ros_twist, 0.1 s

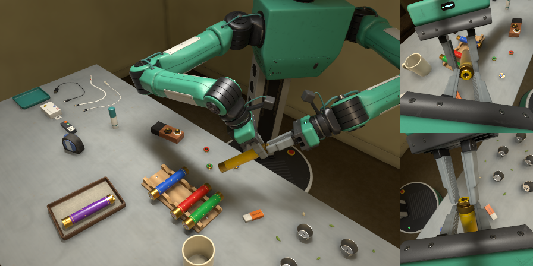R 597 -294 207, 11 56 -82, 98 -18 1, 29. L 601 -269 220, -15 -81 -57, -86 39 -33, 26. Camera 1181 -557 793, -75 11 -65, 14 99 1

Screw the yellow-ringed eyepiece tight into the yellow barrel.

right_twist: {linear: {x: 0.000, y: 0.000, z: 0.000}, angular: {x: 0.00, y: 0.00, z: 0.00}}
right_gripper: {position: 0.000}
left_twist: {linear: {x: 0.003, y: 0.001, z: 0.003}, angular: {x: 0.02, y: 0.03, z: -0.01}}
left_gripper: {position: 0.022}
